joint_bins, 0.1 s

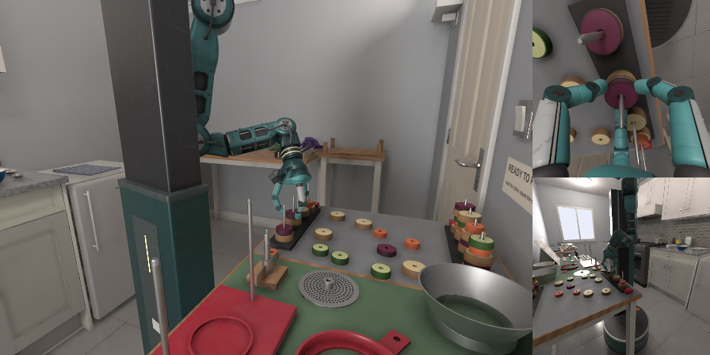R joints 39 -18 119 -40 -94 -102, 191 -181 924, 0 0 -100, 54 84 0, 39, tips 0 -29 151, 24 14 151, -24 14 151. Torso joints 840. Base. Camera -469 -625 1231, 75 62 -25, 64 -77 -2

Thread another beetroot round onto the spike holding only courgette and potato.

128 128 127 128 128 128 42 128 128 128 128 128 128 128 128 128 128 128 128 128
